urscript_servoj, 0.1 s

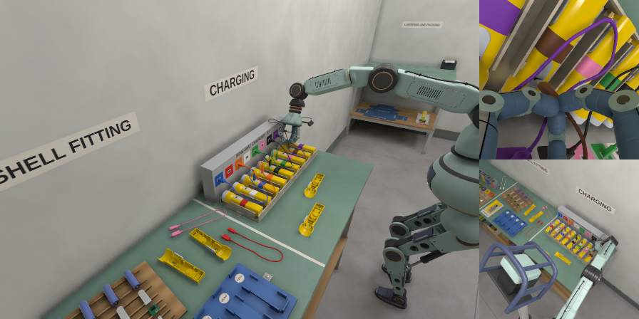R joints -8 63 40 27 71 -99, 651 207 80, -6 44 -90, -11 89 44, 1, tips 0 -9 130, 8 2 134, -8 2 134. Torso joints 268. Base. Camera 185 1211 679, 52 -67 -53, -81 -59 -4
servoj([-0.1411, 1.0995, 0.7061, 0.4634, 1.2325, -1.7214])
rq_move(254)
set_thumb([0.000, -0.009, 0.130])
set_index([0.008, 0.002, 0.134])
set_middle([-0.008, 0.002, 0.134])
set_torso([0.268])
set_base([0.000, 0.000, 0.0000])

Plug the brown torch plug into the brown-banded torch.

servoj([-0.1416, 1.1193, 0.6823, 0.4644, 1.2353, -1.7196])
rq_move(255)
set_thumb([0.000, -0.005, 0.128])
set_index([-0.005, -0.003, 0.124])
set_middle([0.005, -0.002, 0.125])
